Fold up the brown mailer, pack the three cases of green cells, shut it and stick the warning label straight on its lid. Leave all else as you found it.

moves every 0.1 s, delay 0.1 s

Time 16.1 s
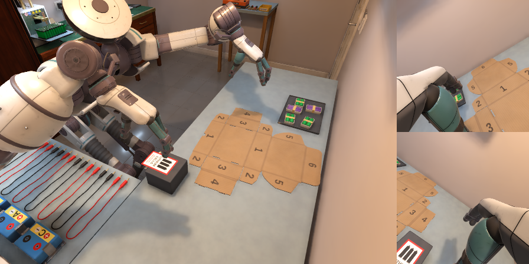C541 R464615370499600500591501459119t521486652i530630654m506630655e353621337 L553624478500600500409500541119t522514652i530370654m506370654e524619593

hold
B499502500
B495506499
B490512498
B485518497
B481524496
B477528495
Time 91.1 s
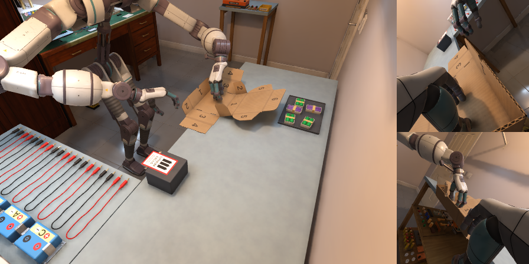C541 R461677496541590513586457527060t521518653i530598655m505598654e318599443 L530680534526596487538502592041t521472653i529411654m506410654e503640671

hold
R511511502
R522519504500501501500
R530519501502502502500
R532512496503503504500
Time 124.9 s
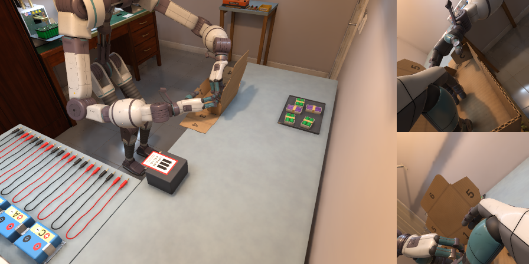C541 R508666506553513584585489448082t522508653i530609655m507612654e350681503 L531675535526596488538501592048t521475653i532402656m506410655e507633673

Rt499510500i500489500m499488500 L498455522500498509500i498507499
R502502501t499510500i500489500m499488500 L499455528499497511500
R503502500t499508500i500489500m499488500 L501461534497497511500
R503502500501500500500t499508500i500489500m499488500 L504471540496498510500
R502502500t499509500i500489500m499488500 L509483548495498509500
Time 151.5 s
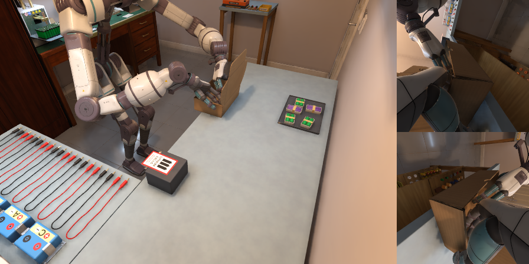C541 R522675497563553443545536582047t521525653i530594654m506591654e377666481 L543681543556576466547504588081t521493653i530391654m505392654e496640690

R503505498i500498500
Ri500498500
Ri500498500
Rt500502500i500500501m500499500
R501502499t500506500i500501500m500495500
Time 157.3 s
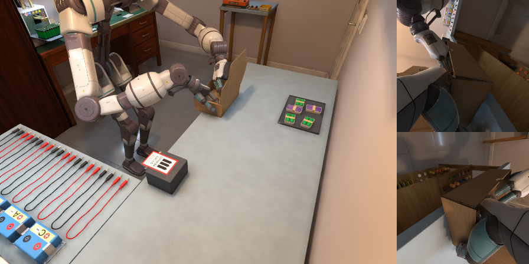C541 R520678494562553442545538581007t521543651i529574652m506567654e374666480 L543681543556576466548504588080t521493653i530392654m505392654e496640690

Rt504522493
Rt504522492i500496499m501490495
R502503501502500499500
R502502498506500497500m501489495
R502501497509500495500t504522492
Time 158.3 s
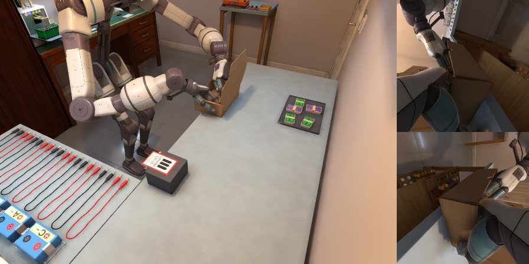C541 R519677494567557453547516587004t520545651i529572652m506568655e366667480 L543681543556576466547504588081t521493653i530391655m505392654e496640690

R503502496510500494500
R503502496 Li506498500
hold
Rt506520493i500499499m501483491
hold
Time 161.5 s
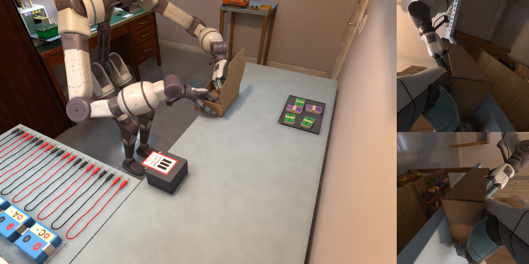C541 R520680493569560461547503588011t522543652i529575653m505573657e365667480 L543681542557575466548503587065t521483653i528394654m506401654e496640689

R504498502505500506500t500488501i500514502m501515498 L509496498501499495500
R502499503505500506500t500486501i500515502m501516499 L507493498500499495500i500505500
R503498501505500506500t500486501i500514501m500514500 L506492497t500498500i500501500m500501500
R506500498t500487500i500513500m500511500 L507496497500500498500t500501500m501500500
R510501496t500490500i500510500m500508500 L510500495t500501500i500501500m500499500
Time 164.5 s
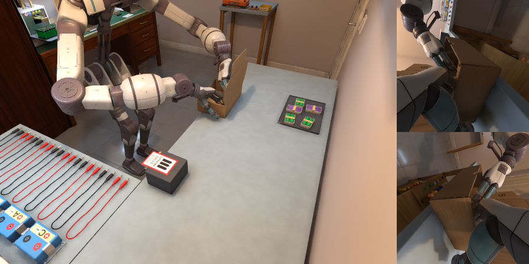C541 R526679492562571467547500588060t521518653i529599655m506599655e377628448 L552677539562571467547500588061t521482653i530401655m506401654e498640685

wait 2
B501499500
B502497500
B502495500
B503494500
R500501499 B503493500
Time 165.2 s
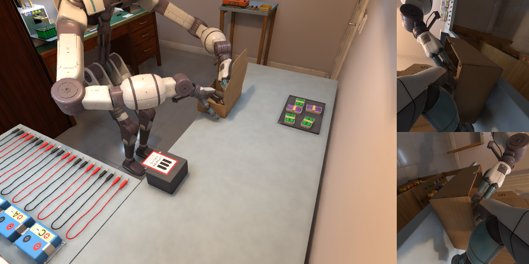C541 R526679490562571467547500588060t521518653i529599655m506599655e377628446 L552677538562571467547500588061t521482653i530401655m506401654e498640683

B504492500
B504491500
B505491500
B505490500
B505490500
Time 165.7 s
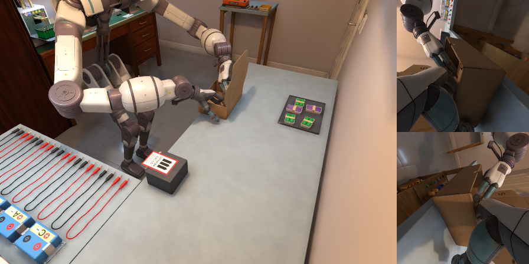C541 R526679485562571467547500588060t521518653i529599655m506599655e377628441 L552677533562571467547500588061t521483653i530401655m506401654e498640678

B505490500
Lt501499500 B505491500
B504492500
Lt501498500 B504492500
B503493500
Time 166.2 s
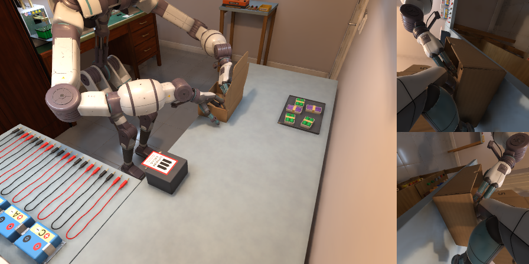C541 R526679480562571467547500588060t521518653i529599655m506599655e376628436 L552677527562571467547500588061t521483653i530401655m506401654e498640673

B503494500
B502496500
B502497500
hold
Lm500501500
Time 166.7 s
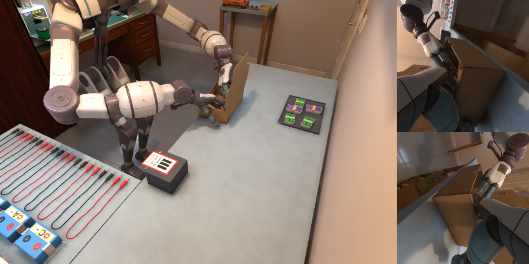C541 R526679477562571467547500588060t521518653i529599655m506599655e376628433 L552677525562571467547500588061t522482653i530401655m506401654e498640671

B500499500
B501497500
L500500500t500499500 B502495500
B503493500
B504492500
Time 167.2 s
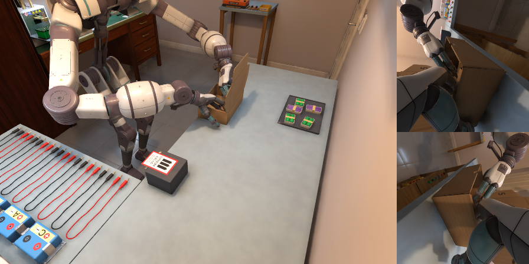C541 R525679476562571467547500588060t521518653i529599655m506599655e376628432 L552677523562571467547500588060t522482653i530401655m506402654e498639669

B504492500
B505492500
B505491500
B505490500
B505490500
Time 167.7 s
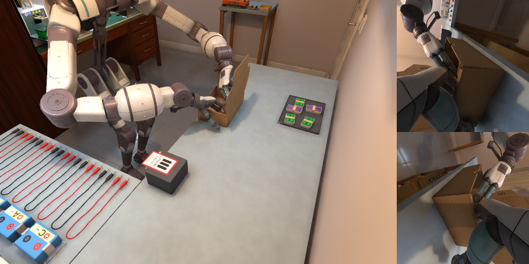C541 R526679470562571467547500588060t521518653i529599655m506599655e376628426 L552677518562571467547500588060t522482653i530401655m506402654e498639664

B505490500
B504491500
B504492500
B503493500
B503494500
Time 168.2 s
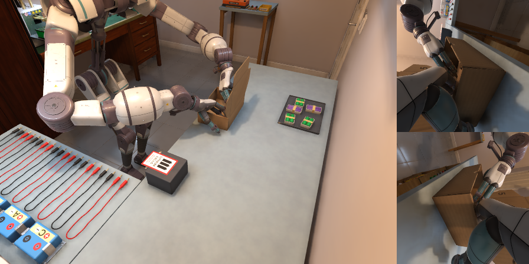C541 R525679465562571467547500588060t521518653i529599655m506599655e376628421 L551677513562571467547500588060t521482653i530401655m506402654e498639659

B502496500
B502497500
Lt499500500
hold
B500499500
Lt500501500 B501497500
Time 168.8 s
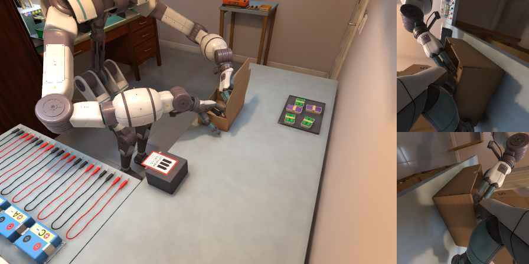C541 R525679464562571467547500588060t521518653i529599655m506599655e376628420 L551677511562571467547500588060t521482653i530401655m506402654e498640657

B502495500
Lt501500500 B504493500
B504492500
B504492500
B504491500
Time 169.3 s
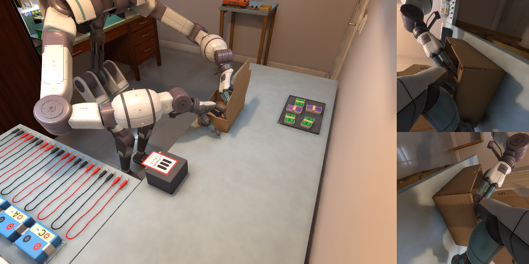C541 R525679460562571467547500588060t521518653i529599655m506599655e376628416 L551677508562571467547500588061t521483653i530401655m506402654e497639654

B505491500
B505490500
Lt500498500 B505490500
B505491500
B504492500
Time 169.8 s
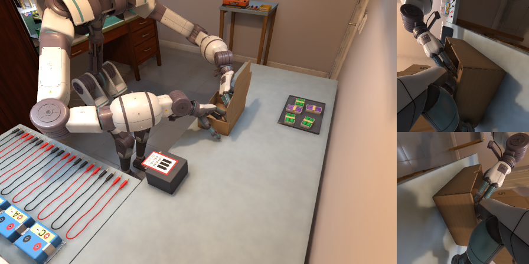C541 R525679455562571467547500588060t521518653i529599655m506599655e376628411 L551677502562571467547500588061t521483653i530401655m506402654e497639648

B504492500
B503493500
B503494500
B502496500
hold
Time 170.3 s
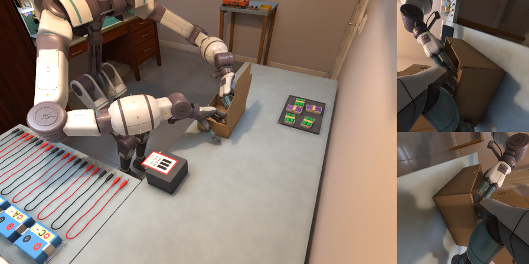C541 R525679451562571467547500588060t521518653i529599655m506599655e376628407 L551677498562571467547500588060t521482653i530401655m506402654e497639645

B501499500
hold
B501498500
Lt499500500 B501496500
Lt500501500 B502494500
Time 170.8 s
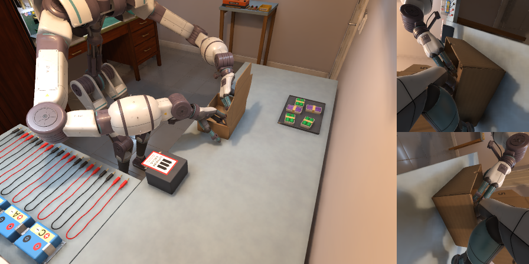C541 R525679450562571467547500588060t521518653i529599655m506599655e376628406 L551677498562571467547500588060t521482653i530401655m506402654e497639644

B503493500
B504493500
Lt500499500 B505492500
B505491500
B505490500
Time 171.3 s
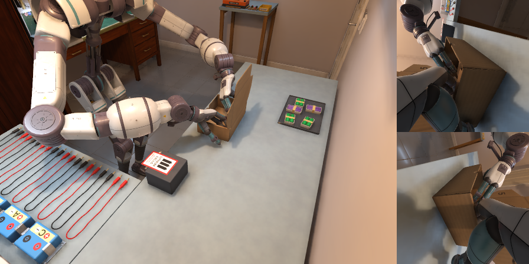C541 R525679446562571467547500588060t521518653i529599655m506599655e376628401 L551677493562571467547500588061t521483653i530401655m506402654e497639639

B505490500
B505490500
B504491500
B504492500
B504492500
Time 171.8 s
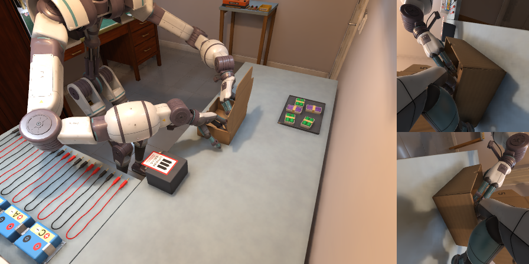C541 R525679440562571467547500588060t521518653i529599655m506599655e376628396 L551677488562571467547500588061t521483653i530401655m506402654e497640634

B504493500
Lt500498500 B503494500
B502496500
B501497500
hold
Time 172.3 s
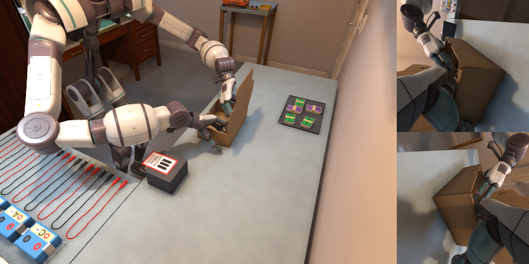C541 R525679437562571467547500588060t521518653i529599655m506599655e375628393 L551677484562571467547500588060t521482653i530401655m506402654e497639631

hold
B501498500
Lt500501500 B502496500
B503495500
B503494500
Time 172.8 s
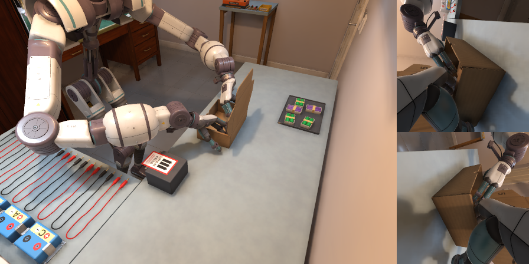C541 R525679436562571467547500588060t521518653i529599655m506599655e375628392 L551677483562571467547500588060t521482653i530401655m506402654e497639629

B504492500
B504491500
Lt500499500 B505491500
B505491500
B505490500
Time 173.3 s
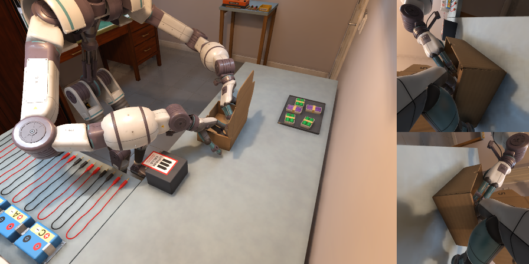C541 R524679431562571467547500588060t521518653i529599655m506599655e375628387 L551677479562571467547500588061t521483653i530401655m506402654e497639624

B504490500
B504491500
Lt500498500 B504492500
B504493500
B503495500
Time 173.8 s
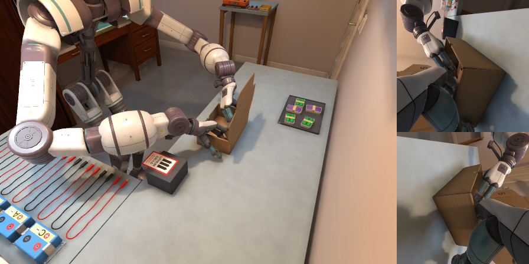C541 R524679426562571467547500588060t521518653i529599655m506599655e375628382 L550677473562571467547500588060t521483653i530401655m506402654e497640619

B502496500
Lt500499499
hold
hold
hold
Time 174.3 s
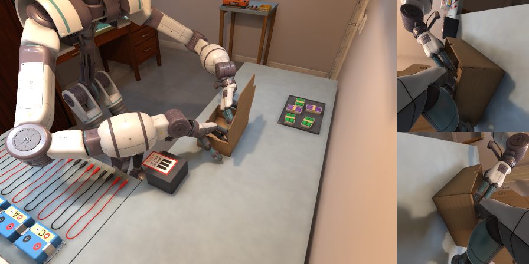C541 R524679424562571467547500588060t521518653i529599655m506599655e375628381 L550677472562571467547500588059t521482653i530401655m506402654e497640618

Lt500501501
hold
hold
R497495501 L492486504t500499500i500501500
R495491503 L483472508500499501500
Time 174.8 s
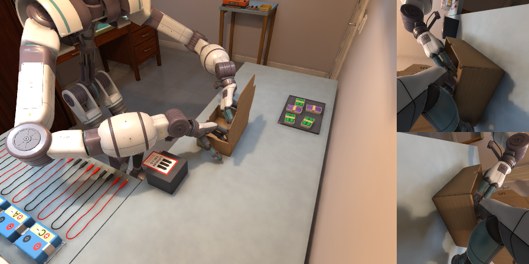C541 R524679425562571467547500588060t521518653i529599655m506599655e375628380 L549676472562571467547500588060t521483653i530401655m506402654e497639619

R493488503 L475464513501498502500
R493489503 L470467515501497504500
R493489503 L471469515501495506500
R493489504 L475473515501492508500
R492490504501501501500 L486481512500489509500
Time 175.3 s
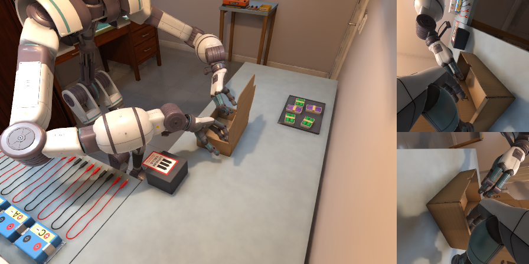C541 R521673426562571467547500588060t521518653i529599655m506599655e372626379 L536659480559576472540502592059t521482653i530402655m506402654e496635626

R492489504 L496490511499486509500
R491489504501501501500 L503496509498484509500
R490488505501501501500 L506498509497483509500
R489489506501501502500 L506498508497483509500
R489489506501501502500 L506499509498483508500
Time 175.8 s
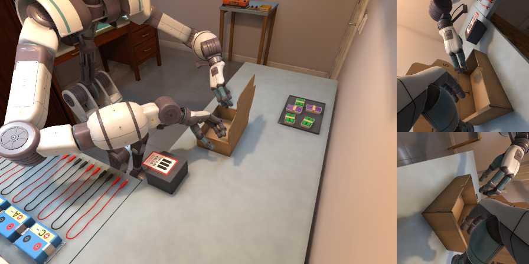C541 R516667429560573467549499587060t521518653i529599655m506599655e369624378 L536657485552584484513510599059t521482653i530402655m506402654e493639627

R489490506501502502500 L507498509498483508500
R489490505502502502500 L507498509498483508500
R489490505502502502500 L507499509498483509500
R490490503502502502500 L507499509497483509500
R490491502502502503500 L508498509497482508500
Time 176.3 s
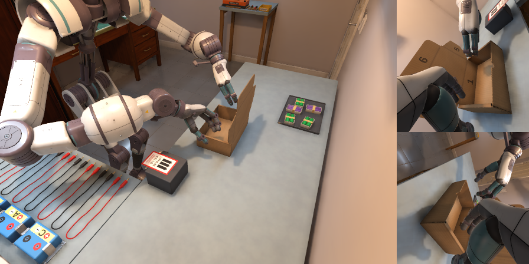C541 R510662432557575467552499586060t521518653i529599655m506599655e367622377 L539656490541591495481514597059t521482653i530402655m506402654e490644624

R491492500502502503500 L507499509498483508500
R492492499503502503500 L507498509498483509500
R493493497503503503500 L507498509498483509500
R494494495503503504500 L508498510498483508500
R494495494503503504500 L507499510498483508500
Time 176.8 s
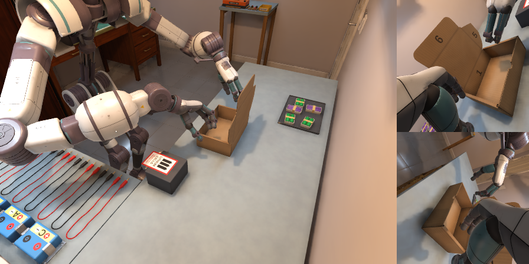C541 R505658431551580468555498583060t521518653i529599655m506599655e365620375 L542656496526596501450513586059t521482653i530402655m506402654e489648620

R495495492503504504500 L507499510498483509500
R495496492503504504500 L507499509498483509500
R496496491503504504500 L508498510498483508500
R495496491503503504500 L508499509498483508500
R495496492504503504500 L510499509498484508500
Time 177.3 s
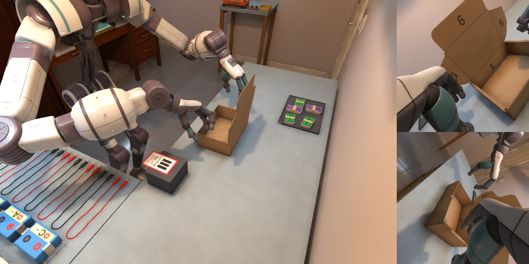C541 R502656427543585470561497579060t521518653i529599655m506599655e363617374 L545655501510599502425507566059t521482653i530402655m506402654e488651616

R495496492504504504500 L513499507498486508500
R496496491503504504500 L521499501498489506500
R496496491503504504500 L529499495499492504500
R496496491503503504500 L539499488
R496496491503503504500 L546499483500500501500
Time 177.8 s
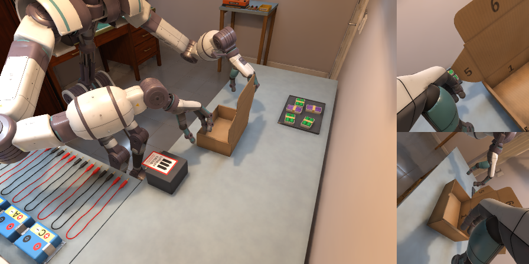C541 R500654423535589473566497575060t521518653i529599655m506599655e362614373 L557655500500600500414500552059t521482653i530402655m506402654e492651607

R496496491503504504500 L551499480500502500500
R495497492504504505500 L553499480500502499500
R495497491504504505500 L553498480500502499500
R495496491504503504500 L552498479500502499500
R495496491503503504500 L552499479499503498500
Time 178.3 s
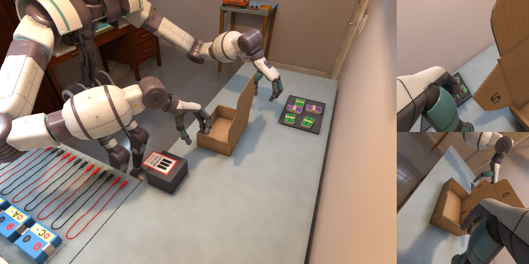C541 R497653418527593476571498571060t521518653i529599655m506599655e361612372 L583654490498600501416498554059t521482653i530402655m506402654e502643591

R495496491503504504500 L553501480e518478469
R496496492503504504500 L553503480500502498500
R496496491503504504500 L553504480500502498500
R495497491504503504500 L551508479
R495496491504503504500 L551510480499502498500
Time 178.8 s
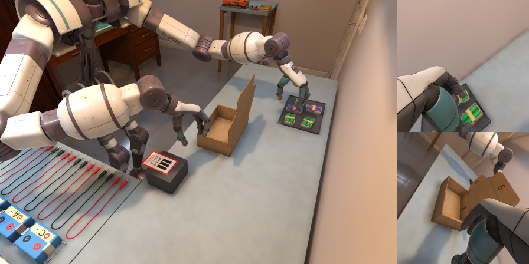C541 R494651414519596480575499566060t521518653i529599655m506599655e360610371 L610656479498600501418498557059t521482653i530402655m506402654e511630571

R496496492503503504500 L549510481499502498500
R496497493503504504500 L546510483500502498500
R497498495 L533507487
L516503494
hold
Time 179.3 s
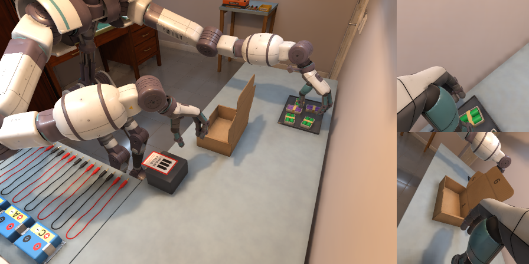C541 R492650411513598484578500562060t521518653i529599655m506599655e359608371 L628660472498600500420498560059t521482653i530402655m506402654e515614552

hold
hold
hold
L500517501
L499532503
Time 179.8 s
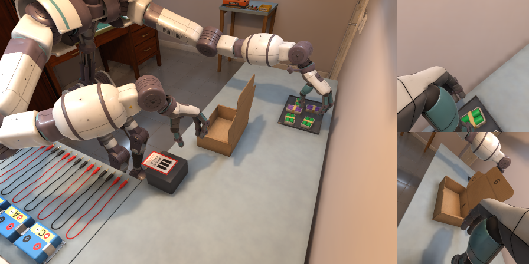C541 R492649411513598484578500562060t521518653i529599655m506599655e359608371 L628662472500600500420500560059t521482653i530402655m506402654e515615552

R500500500 L499540504500499500500
L501532502
L501525500
L499521499
L499513499
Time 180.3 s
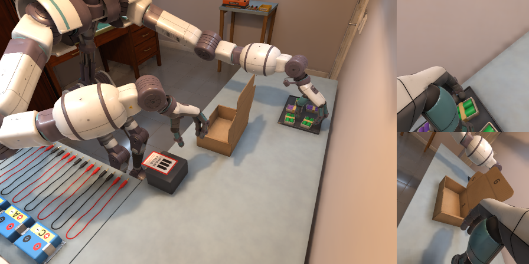C541 R492649411513598484578500562060t521518653i529599655m506599655e359608371 L628678473500600500419500559059t521481653i530402655m506402654e512620550

hold
hold
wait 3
L500499500
hold
hold
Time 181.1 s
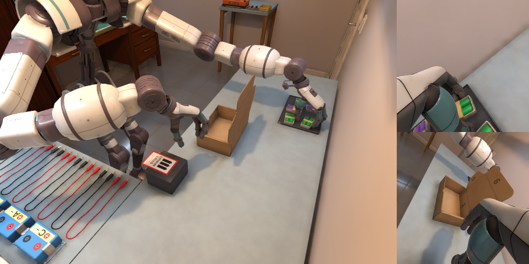C541 R492650411513598484578500562060t521518653i529599655m506599655e359608371 L628679473500600500419500559059t521481653i530402655m506402654e512620550

hold
L500489500
L500478500
L501471500
L500474500
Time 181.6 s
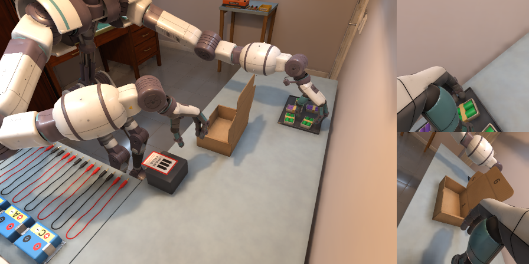C541 R492649411513598484578500562060t521518653i529599655m506599655e359608371 L628672473500600500419500559059t521481653i530402655m506402654e513619552

L500484500
L500494500
hold
hold
L499512500
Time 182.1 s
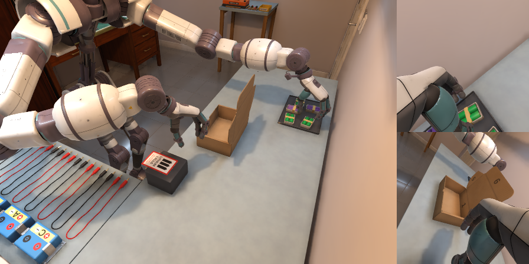C541 R492650411513598484578500562060t521518653i529599655m506599655e359608371 L628668473500600500419500559059t521481653i530402655m506402654e514618552

L498525500500499500500
L498531500
L500524500
L500513500
hold
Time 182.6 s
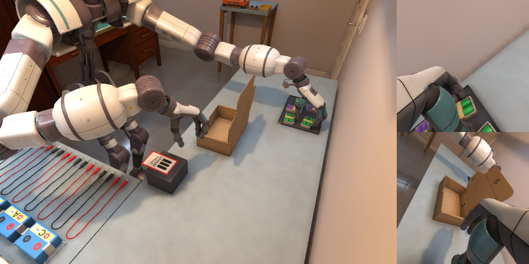C541 R492650411513598484578500562060t521518653i529599655m506599655e359608371 L628679473500600500419500558059t521481653i530402655m506402654e512621551

hold
hold
Lt500498500i500502500m500502500
Lt500495500i500506500m500505500
Lt500492500i500509500m500508500
Lt500490500i500511500m500510500
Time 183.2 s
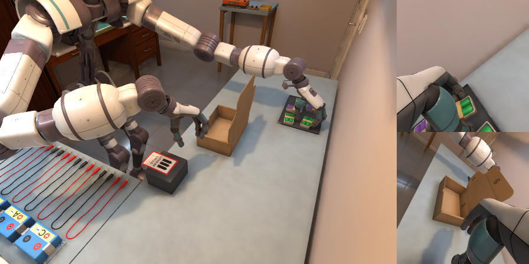C541 R492650411513598484578500562060t521518653i529599655m506599655e359608371 L628679473500600500419500558053t521479653i530406655m506405654e512621551

Lt500496500i500506500m500505500
Lt500497500i500504500m500505500
Li500503499m500500499
Lt501491498i500507498m500502499
Lt501484496i500510497m500504498
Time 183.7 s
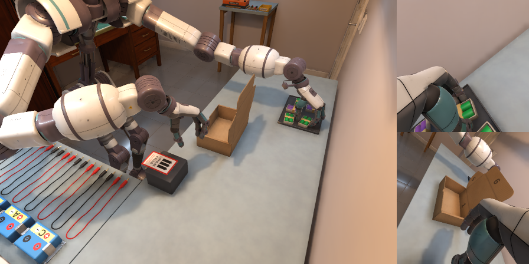C541 R492649411513598484578500562060t521518653i529599655m506599655e359608371 L628679473500600500419500558041t521474654i530413655m506411654e512621551

Li500510498
Lt501484497i500511498m500506499
hold
hold
hold
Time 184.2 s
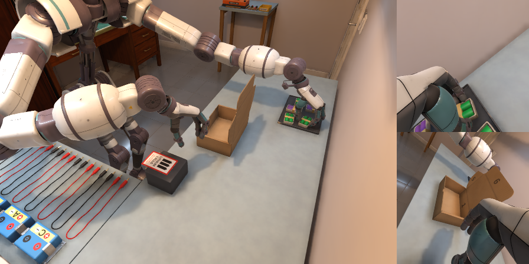C541 R492649411513598484578500562060t521518653i529599655m506599655e359608371 L628679473500600500419500558039t521473653i530414655m506412654e512621551

hold
Lt501486498i500510498m500505499
L500498500
L500487500i500509498m500504499e504496506
L500474500t501487497
L497467502t501488498i500508499
L489469504t501489498
